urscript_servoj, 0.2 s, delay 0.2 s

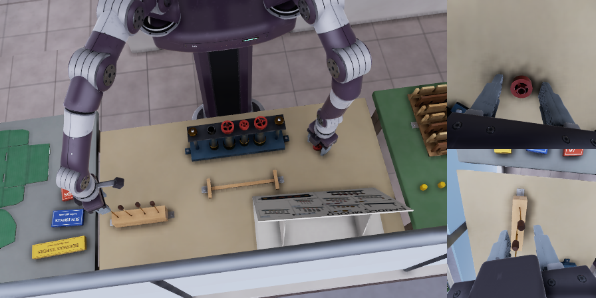R joints 27 65 19 49 0 48 47, 532 -431 1008, 0 0 -100, -97 -26 0, 39. L joints 18 78 22 86 -4 -6 -74, 359 286 815, 0 -1 -100, 86 51 -1, 57. Torso joints 915. Base. Camera 921 -52 2162, -41 0 -91, 12 99 -5
servoj([0.4766, 1.1290, 0.3334, 0.8469, 0.0061, 0.8319, 0.8289]) # right
rq_move(150) # right
servoj([0.3225, 1.3546, 0.3820, 1.5051, -0.0657, -0.0974, -1.2970]) # left
rq_move(100) # left
set_torso([0.915])
set_base([0.000, 0.000, 0.0000])

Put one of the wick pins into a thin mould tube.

servoj([0.3222, 1.3517, 0.3840, 1.5064, -0.0560, -0.0965, -1.3062]) # left
rq_move(254) # left
set_base([0.000, 0.000, -0.0002])
